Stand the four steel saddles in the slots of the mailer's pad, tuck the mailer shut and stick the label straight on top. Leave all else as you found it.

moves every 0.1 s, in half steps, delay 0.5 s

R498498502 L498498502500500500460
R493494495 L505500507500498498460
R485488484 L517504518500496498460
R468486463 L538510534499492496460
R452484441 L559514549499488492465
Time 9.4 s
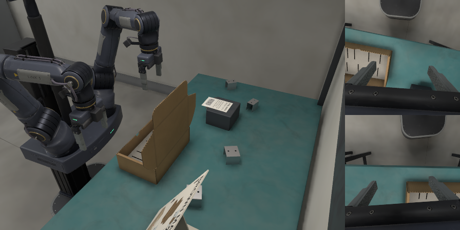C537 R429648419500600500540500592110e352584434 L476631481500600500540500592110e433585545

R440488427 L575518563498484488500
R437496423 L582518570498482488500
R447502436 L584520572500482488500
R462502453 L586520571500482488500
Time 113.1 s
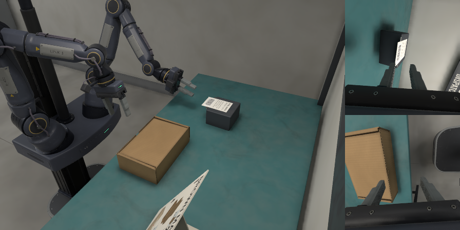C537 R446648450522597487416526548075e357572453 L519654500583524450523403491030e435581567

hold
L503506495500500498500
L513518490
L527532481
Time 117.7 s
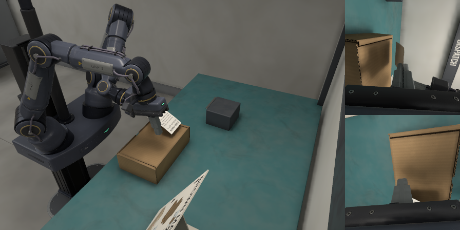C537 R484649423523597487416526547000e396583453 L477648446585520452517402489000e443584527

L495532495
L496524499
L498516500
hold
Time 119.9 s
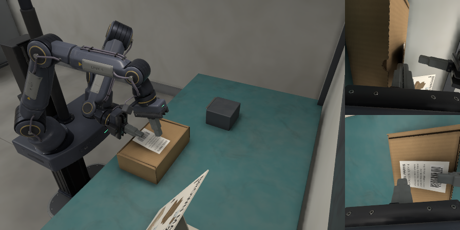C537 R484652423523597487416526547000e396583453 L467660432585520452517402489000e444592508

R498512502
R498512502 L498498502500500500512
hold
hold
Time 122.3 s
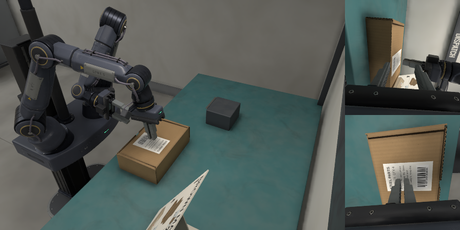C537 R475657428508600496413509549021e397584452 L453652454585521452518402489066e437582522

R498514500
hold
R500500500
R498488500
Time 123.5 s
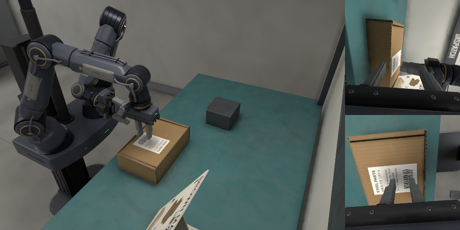C537 R469654429500600500413500549028e394582451 L453652455585521452518402489070e437582522

R483482495
hold
R498498500
hold
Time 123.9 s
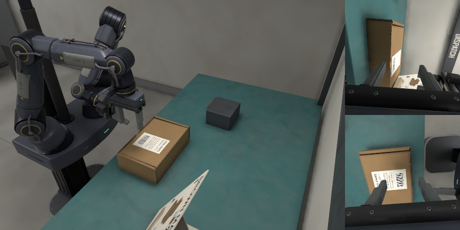C537 R458639425501600500413501549069e383577449 L452652454585521452518402489070e437582522

hold
hold
hold
hold
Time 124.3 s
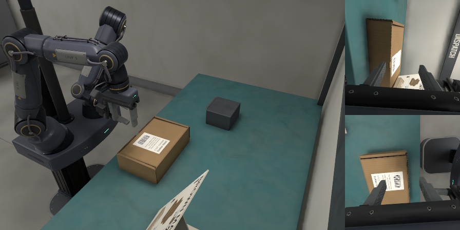C537 R456636424501600500413501549070e381577448 L453652454585521452518402489070e437582522

hold
hold
hold
hold
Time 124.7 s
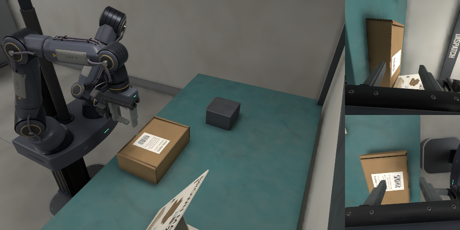C537 R456636424500600500413500549070e381577448 L453652454585521452518402489070e437582522

hold
hold
hold
hold
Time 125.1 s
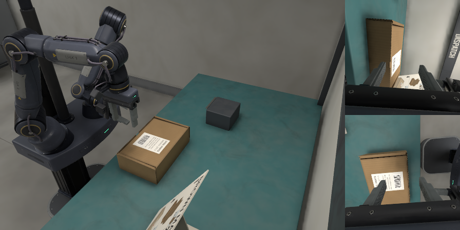C537 R456636424500600500413500549070e381577448 L453652454585521452518402489070e437582522

done
